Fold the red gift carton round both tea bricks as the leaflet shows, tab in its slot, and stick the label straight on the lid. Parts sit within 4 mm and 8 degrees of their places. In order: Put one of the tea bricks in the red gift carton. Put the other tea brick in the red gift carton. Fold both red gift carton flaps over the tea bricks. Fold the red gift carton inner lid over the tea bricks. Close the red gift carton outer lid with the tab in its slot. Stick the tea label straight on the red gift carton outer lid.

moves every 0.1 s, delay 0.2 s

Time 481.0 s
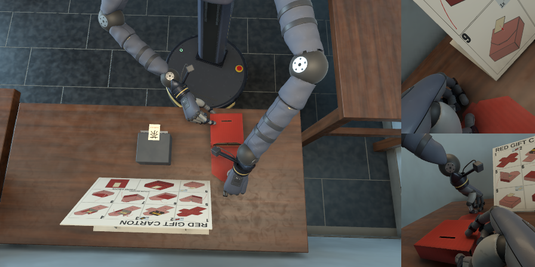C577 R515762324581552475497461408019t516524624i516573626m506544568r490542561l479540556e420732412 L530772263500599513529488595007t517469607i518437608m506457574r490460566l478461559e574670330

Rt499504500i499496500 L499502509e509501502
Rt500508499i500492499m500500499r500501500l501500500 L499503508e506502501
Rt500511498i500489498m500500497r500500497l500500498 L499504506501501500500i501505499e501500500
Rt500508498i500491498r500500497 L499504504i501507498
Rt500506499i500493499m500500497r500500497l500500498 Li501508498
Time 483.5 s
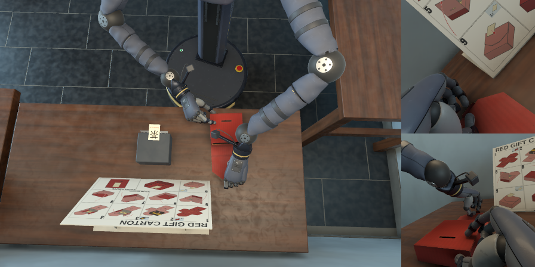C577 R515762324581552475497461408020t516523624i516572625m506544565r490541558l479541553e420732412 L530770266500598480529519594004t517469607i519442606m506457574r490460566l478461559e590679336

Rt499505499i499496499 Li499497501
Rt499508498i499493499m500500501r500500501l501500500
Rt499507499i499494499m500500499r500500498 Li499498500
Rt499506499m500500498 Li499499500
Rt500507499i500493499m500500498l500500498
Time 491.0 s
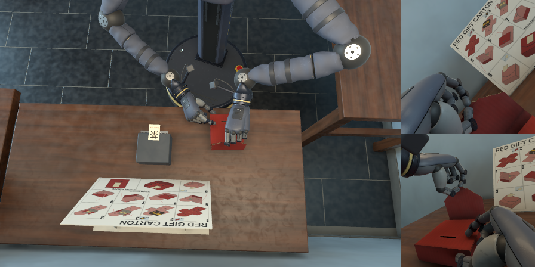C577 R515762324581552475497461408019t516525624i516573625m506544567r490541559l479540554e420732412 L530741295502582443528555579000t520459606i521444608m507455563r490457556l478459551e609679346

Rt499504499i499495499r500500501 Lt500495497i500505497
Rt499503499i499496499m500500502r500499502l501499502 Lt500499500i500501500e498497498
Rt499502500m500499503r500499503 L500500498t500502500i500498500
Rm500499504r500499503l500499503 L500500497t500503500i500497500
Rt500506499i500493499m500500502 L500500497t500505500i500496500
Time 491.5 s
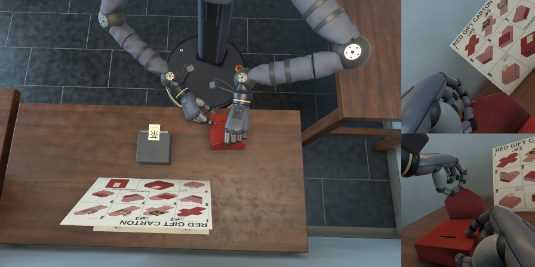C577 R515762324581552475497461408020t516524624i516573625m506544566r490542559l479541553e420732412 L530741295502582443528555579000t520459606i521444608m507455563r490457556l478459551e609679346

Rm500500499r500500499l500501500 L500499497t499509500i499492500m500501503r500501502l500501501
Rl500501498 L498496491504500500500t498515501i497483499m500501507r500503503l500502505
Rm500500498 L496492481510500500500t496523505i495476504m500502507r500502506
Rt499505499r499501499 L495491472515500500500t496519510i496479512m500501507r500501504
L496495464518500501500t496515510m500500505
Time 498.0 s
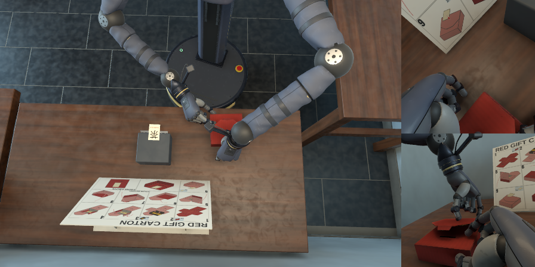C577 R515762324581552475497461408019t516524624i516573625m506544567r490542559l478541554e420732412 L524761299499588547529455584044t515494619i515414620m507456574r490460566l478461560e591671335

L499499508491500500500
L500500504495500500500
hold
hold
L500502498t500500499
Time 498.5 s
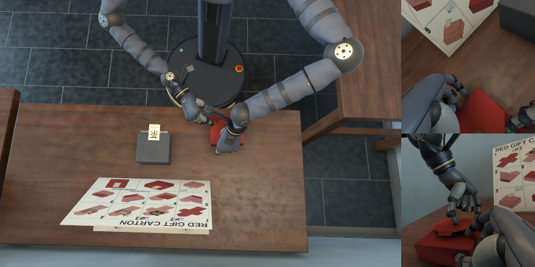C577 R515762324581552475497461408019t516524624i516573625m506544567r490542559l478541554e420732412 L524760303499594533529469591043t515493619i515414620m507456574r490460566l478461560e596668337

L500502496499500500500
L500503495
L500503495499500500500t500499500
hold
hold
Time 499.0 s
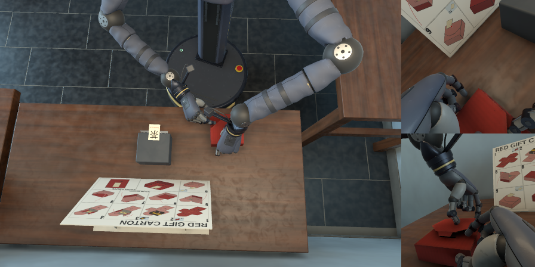C577 R515762324581552475497461408019t516524624i516573625m506544567r490542559l478541554e420732412 L524760302499595532529470591044t516494618i515414620m507456574r490460566l478461560e596668337

Lt499499500
hold
L500501498
L500501494
L501502490
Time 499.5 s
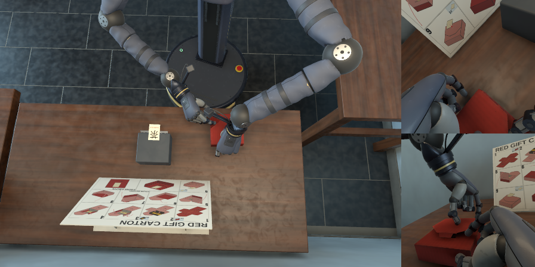C577 R515762324581552475497461408019t516524624i516573625m506544567r490542559l478541554e420732412 L524761301499595532529470591043t515493618i515414620m507456574r490460566l478461560e596668337

L501502488t500499501
L500502488e494498497
L500501489
L500501490
L500502494
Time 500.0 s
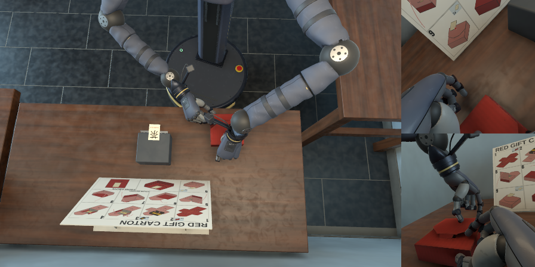C577 R515762324581553475497461408019t516524624i516573625m506544567r490542559l478541554e420732412 L524761296499595532529470591043t515492619i515414620m507456574r490460566l478461560e594668336

Lt500500499
hold
hold
hold
L500501500
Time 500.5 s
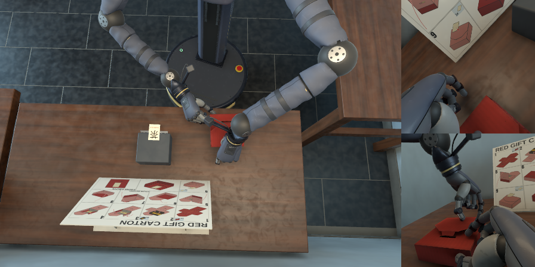C577 R515762324581553475497461408019t516524624i516573625m506544567r490542559l478541554e420732412 L524761294499595532529470591043t515493619i515414620m507456574r490460566l478461560e593669336

L500502501
L500502502t500501500
L500502503
L500501503
L500501503
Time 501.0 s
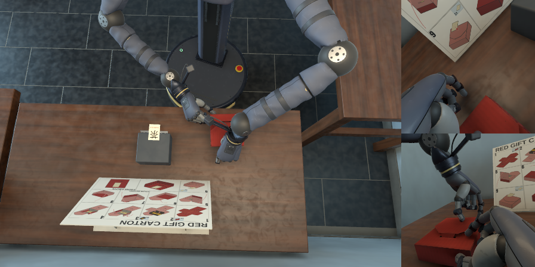C577 R515762324581552475497461408019t516524624i516573625m506544567r490542559l478541554e420732412 L524762295499595532529470591043t515493618i515414620m507456574r490460566l478461560e593669336

hold
hold
hold
L500501504499500500500
L500500510498500500500t500499500
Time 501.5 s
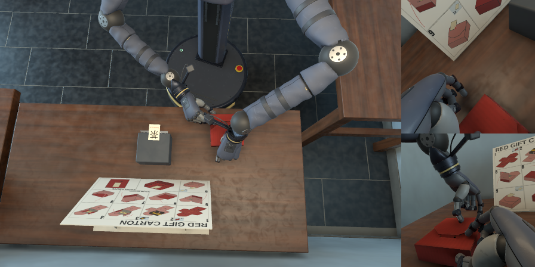C577 R515762324581552475497461408019t516524624i516573625m506544567r490542559l478541554e420732412 L524762296499595532529470591043t515493618i515414620m507456574r490460566l478461560e594669336

L500500513498500500500
L500500513498500500500
L500500511498500500500
L499500509
L499500506499500500500
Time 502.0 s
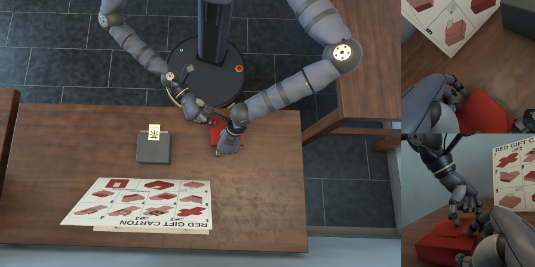C577 R515762324581552475497461408019t516524624i516573625m506544567r490542559l478541554e420732412 L524762302499596528529473592043t515492618i515414620m507456574r490460566l478461560e596668337

L500501504t500501500
L500501503
L500501502499500500500t500501501
L500501502
L500501503
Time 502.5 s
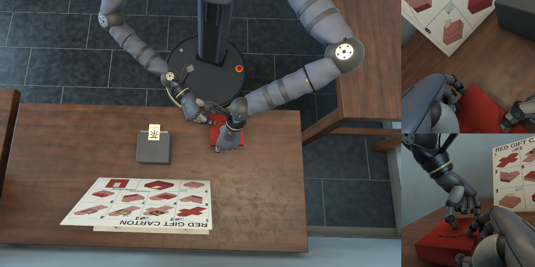C577 R515762324581552475497461408019t516524624i516573625m506544567r490542559l478541554e420732412 L523761305499596527529475592044t515493618i515413620m507456574r490460566l478461560e598669338

hold
hold
Li500503500
Lt501500499i501504500
R499503500 L500499500
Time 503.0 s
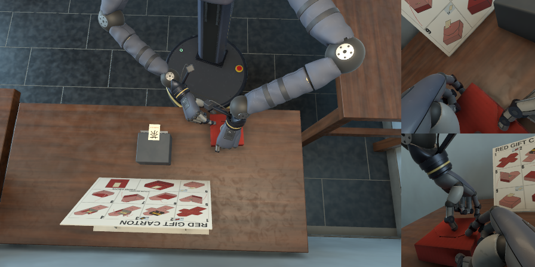C577 R515762324581552475497461408019t516524624i516573625m506544567r490542559l478541554e420732412 L524761305499597526529476593044t515493619i515411620m507456574r490460566l478461560e598669338

R495497505 L501489497i501505501e501492500
R489489510e492494500 L503478494500501500500e504486502
R480478512500501501500t500502500m500500501r500500501l501500501e468480498 L506473495497504501500e512485507
R472472511498501501500t500494501i500503501m500500506r500498507l501498506e460473496 L509475498495508502500i499500500
R464476503495503504500m500500507e466479505 L513483500494512504500i499498499
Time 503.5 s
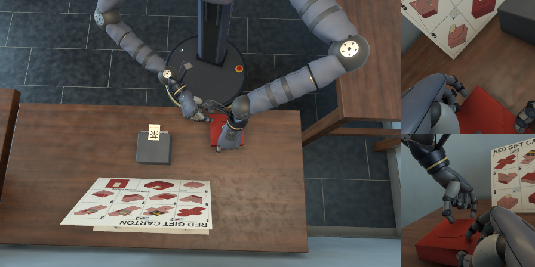C577 R512759327581553475497462408012t515529623i515568625m506544567r490542559l478541554e417730413 L525756303499597526530476592042t516493618i516416620m507456574r490460566l478461560e599666339

R469486498494503505500e479490512 L513492500494512504500
R484494498496502503500e491497508 L508499500497507502500t499500501
Rm500500501e499500503 L501500500
hold
R499500500 L500500500500500500500
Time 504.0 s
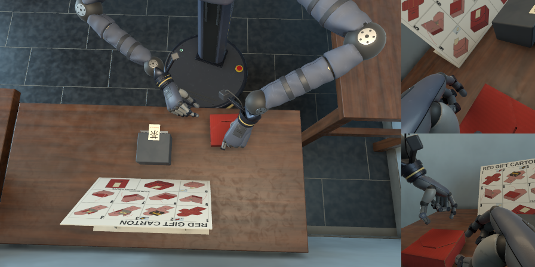C577 R499750328576556468495455411020t515523624i516571626m506543574r490540566l479539560e402722415 L530749303498598517545485588043t515493619i515414619m507456574r490460566l478461560e608663345

R497499500499500500500 L501499500499501500500
R493499499498501501500 L502499501498502501500
R482497497495502504500 L506498502496507502500
R468494495491504507500 L512498502494512504500
R460493494488506508500 L515497501492515505500e524507520
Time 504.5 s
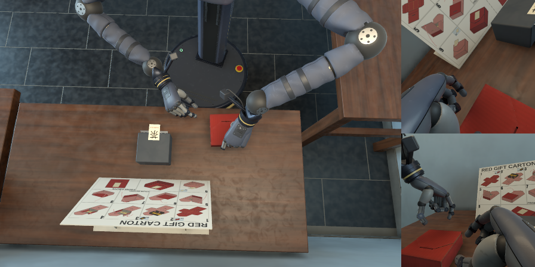C577 R497750327576556466495453412020t515522625i516571626m506543574r490540566l479539560e402722416 L530749303498599516547487587043t515493619i515414619m507456574r490460566l478461560e609663345

R459493494487506509500 L516497502492516505500e523507521
R459493493488506509500 L516497502492516504500e521504520
R460492492488506508500e499504515 L516496501492516505500e518505520
R464494492489505507500e523526534 L515498501493515504500e515504518
R470496493490504507500e547543539 L513498501493513504500
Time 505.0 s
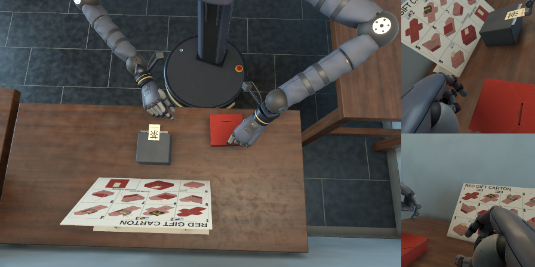C577 R475746323562557446496434425020t515522625i516571626m506543574r490540566l479539560e398725428 L538747303492600503571504570043t515493619i515414619m507456574r490460566l478461560e620665355

R472501495492505506500e557543533 L511498501494512504500
R480506492494504504500e549530516 L513499501494512504500
R489512488e538519501 L514498501493514504500e511511516
R496510490499501501500e524510496 L510498500494511503500e509510513
R499505495e510504498
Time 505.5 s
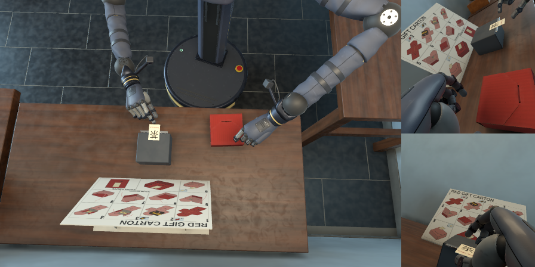C577 R460746318552555434498424435020t515522625i516571626m506543574r490540566l479539560e417740442 L544746304484598493585517551043t515493619i515414619m507456574r490460566l478461560e626667363

Re502501500 L500499500
hold
hold
hold
R501499500
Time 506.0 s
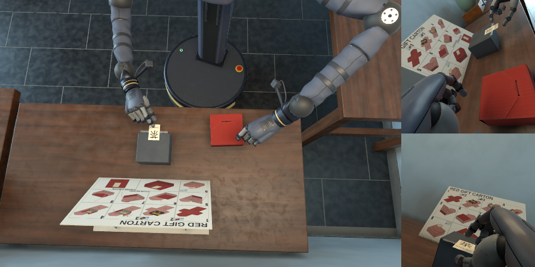C577 R460749316551555434498424436020t515522625i516571626m506543574r490540566l479539560e423743441 L546746303481598491588521544043t515493619i515414619m507456574r490460566l478461560e629670366

L500500501
R500499500
hold
hold
hold
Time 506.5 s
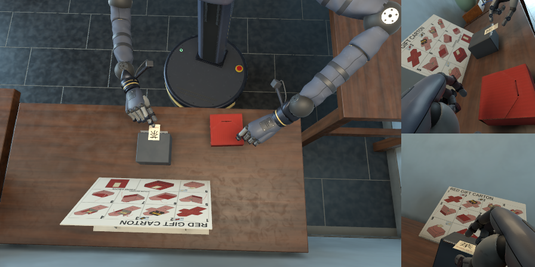C577 R460748316551555434498424436020t515522625i516571626m506543574r490540566l479539560e423743441 L546746304481598491588521544043t515493619i515414619m507456574r490460566l478461560e629670366

R500502497
R500505494
R500506492
R500506492
hold
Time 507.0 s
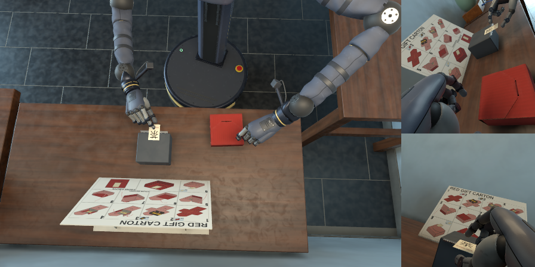C577 R460750315551555434498424436020t515522625i516571626m506543574r490540566l479539560e425743440 L546746304481598491588521544043t515493619i515414619m507456574r490460566l478461560e629670366

hold
hold
R500500500
Rt500505500i500495500
hold
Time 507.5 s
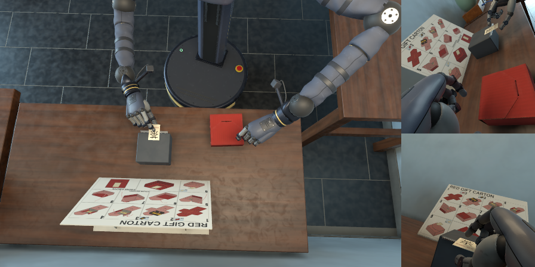C577 R460751313551555434498424436020t515522625i516571626m506543574r490540566l479539560e427744438 L546746304481598491588521544043t515493619i515414619m507456574r490460566l478461560e629670366

Rt500505500i500494500
Rt500505500i500494500
Rt500505500i500494500
Ri500494500
Rt499505500i500494500
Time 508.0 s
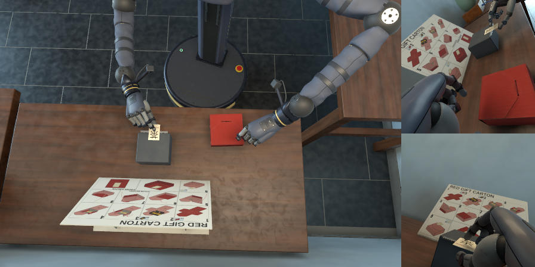C577 R460751313551555434498424436010t515529625i516564626m506543574r490540566l479539560e427744438 L546746304481598491588521544043t515493619i515414619m507456574r490460566l478461560e629670366

Rt499505500i500494500
Rt500505500i501494500
Rt500505500i501493500
Rt500505500
Rt500505500i500498500
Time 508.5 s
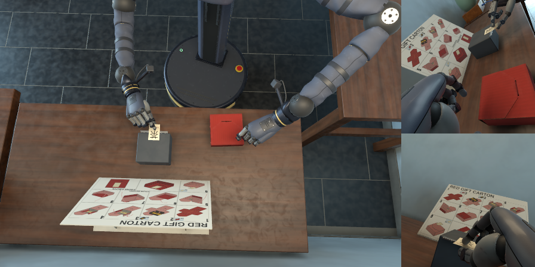C577 R460751313551555434498424436000t515536625i516555626m506543574r490540566l479539560e427744438 L546746304481598491588521544043t515493619i515414619m507456574r490460566l478461560e629670366

Rt500502499i500496499
Rt501505497i502491497m500500499r500501499l500500499
Rt501509496i502486495m500500497r500500497l501500497
Rt501510496i502485494
Ri502486495m500500497r500500497l501501497
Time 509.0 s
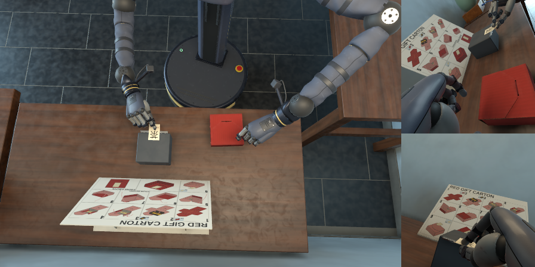C577 R460751313551555434498423436000t515539624i516553626m506543574r490540566l479539560e427744438 L546746304481598491588521544043t515493619i515414619m507456574r490460566l478461560e629670366

Rm500500497r500500497l501501497
Rm500500497
Ri502487495m500500497r500500497l500500498
hold
R500501501m500500497r500501497l500500498 Lt501501502i501496505
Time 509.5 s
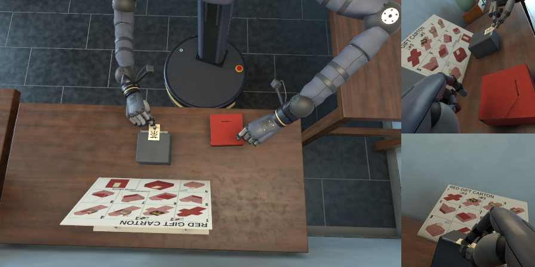C577 R460750313551555434498423436000t515540624i517551625m506543568r490540561l479540555e427744438 L546746303481598491588521544043t515493619i515414619m507456574r490460566l478461560e629670366

R500497500 L499500501t496509505i501489506
R499491498500500500500t502511497i502489496m500500497r500501498l500501498 L498501501t500509505
R499484496 L497501501t499507502i500495501
R501480494t501510497i501493498m500501498r500501499l500501499 L497502501t503503500
R511484495t501509497i501495498r500501499l500501499 L497502501t501501500
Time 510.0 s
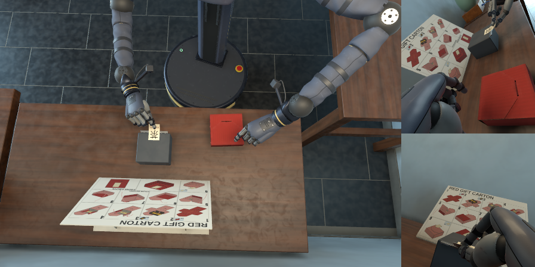C577 R460748312551554433498423436000t515538624i517548625m506544564r490541558l478540552e425743437 L546746304481598491588521544057t513502624i515403625m507456574r490460566l478461560e628670366

R523488497t501506498i500498499m500501500r500502499l500501500e467478481 L497502501
R532492499m500500502r500501501l501500501e461469472 L497502501
R539498500i501495498e475474469 L497502500
R547506501t501506498i501493497e498489471 L496503501
R554504502500500500500t501504499i501495498e515500475 L496503501
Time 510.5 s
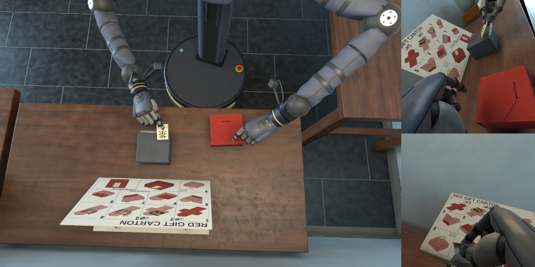C577 R469741310551554433498423436000t515540624i517551625m506545564r490543557l478541552e409733428 L544747304481598491588521544059t515503624i515403625m507456574r490460566l478461560e628670365

R555503502m500500501r500500501l500500501e523505478 L497502501
R554503502i501495499r500499501e529507480 L497502501
R553504501m500500501e533509482 L496503501
R553503501e534507481 L496502501
R553504501e535505481 L497502501
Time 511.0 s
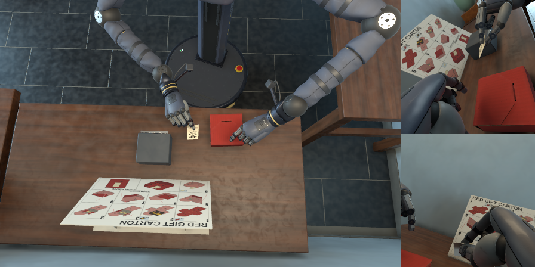C577 R499743310551554433498423436000t515539624i517551626m506544566r490542559l479541553e416732415 L542749304481598491588521544059t515503624i515403625m507456574r490460566l478461560e627670363

R552503501500501500500e538504484 L497501501
R547506502e538505490 L497501501
R532512504 L498501500
R516516504 L498502500
R504510502
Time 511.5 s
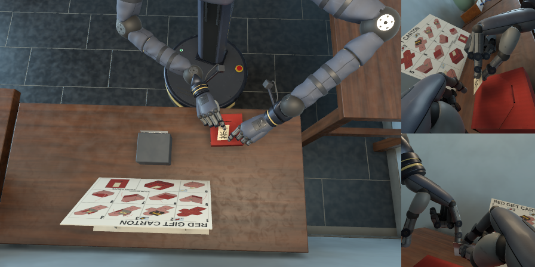C577 R526746311550554433497423436000t515539624i517550625m506544566r490542559l479541553e436735407 L541750305481598491588521544059t515503624i515403625m507456574r490460566l478461560e626670362

L499500501
hold
hold
hold
hold
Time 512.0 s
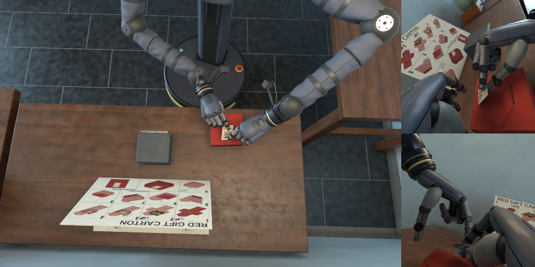C577 R528750312550554433497423436000t515539624i517550625m506544566r490542559l479541553e440737408 L540750305481598491588521544059t515503624i515403625m507456574r490460566l478461560e625670362

R499500500
hold
R499500500
hold
hold
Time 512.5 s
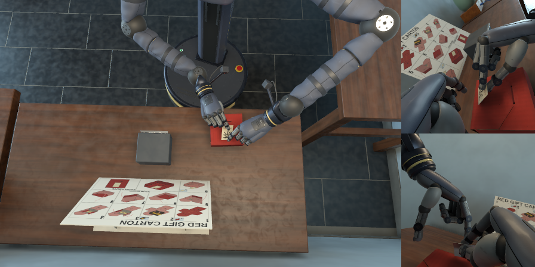C577 R528750312550554433497423436000t515539624i517550625m506544566r490542559l479541553e440737408 L540750305481598491588521544059t515503624i515403625m507456574r490460566l478461560e625670362

R503505500500501500500 L499507502
R505510500500502500500 L499513504
R504512502500502500500t502505499m500500501l500500501 L500515505
R502510503 L501513504
R500506503 L500508503
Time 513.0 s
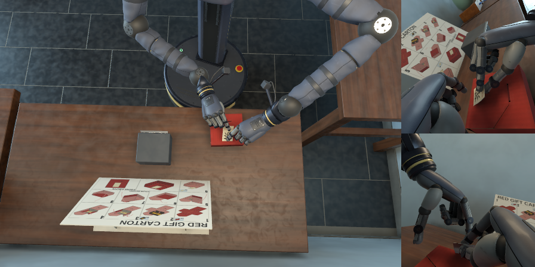C577 R528752311549554432496423436000t515539624i517550625m506544566r490542559l479541553e442737408 L540753306481598491588521544059t515503624i515403625m507456574r490460566l478461560e625671361

hold
hold
R500500500 L500500500
L500501500
R498500499500498500500 L500504501
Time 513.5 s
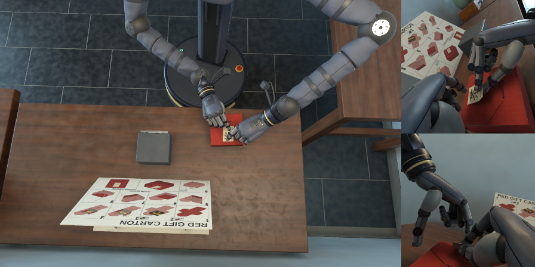C577 R529755312549554432496423436000t515539624i517550625m506544567r490541559l478541554e443738409 L540757307481598491588521544059t515503624i515403625m507456574r490460566l478461560e625673361

R495500498500496500500 L500506502
R495500498 L500505501
hold
hold
hold
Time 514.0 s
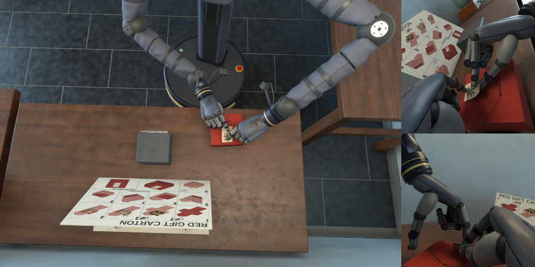C577 R528755312551554433498423436000t515539624i517550625m506544567r490541559l478541554e441737409 L540759307482598491588521544059t515503624i515403625m507456574r490460566l478461560e624673361

hold
hold
L499499500
L499499500
hold
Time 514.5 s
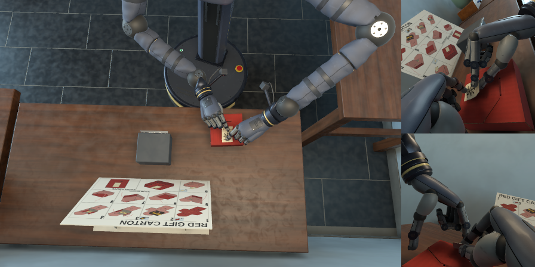C577 R528755312551554433498423436000t515539624i517550625m506544567r490541559l478541554e441737408 L540759307481598491588521544059t515503624i515403625m507456574r490460566l478461560e624673361

hold
L499503501
L499506501
L500507501
L501506501
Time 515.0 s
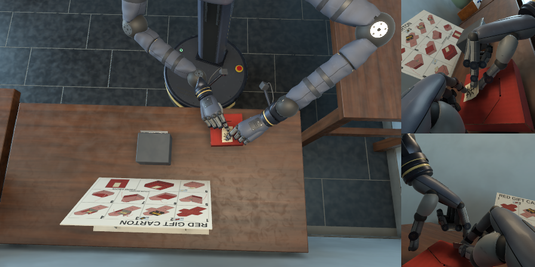C577 R528755312551554433498423436000t515539624i517550625m506544567r490541559l478541554e441737408 L540759307481598491588521544059t515503624i515403625m507456574r490460566l478461560e624674360

L501507501
L501508501
Li500501501
Rt503507497m500500499 L501507500
Rt503508497i501494498l501500499 Li501503501
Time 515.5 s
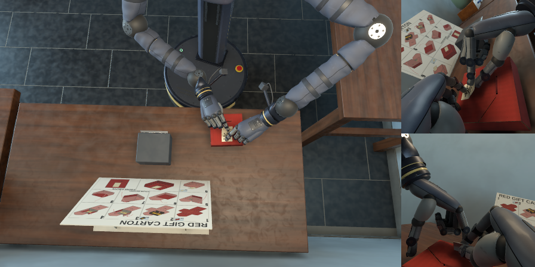C577 R528755312551554433498423436000t515539624i517550625m506544567r490541559l478541554e441737408 L540761308480597490587522544060t515503624i514401624m507456574r490460566l478461560e624675360

Rt503509497i501492497m500500498r500501498l500500498 Li501504501
Rt503510497i501490497m500500497 L501507500i501504501
Rt503511496i501489496l500501498 L502510500i501505501
Ri502489496r499501499 L502514501
Ri502490496m500501499r499501499 L503514501
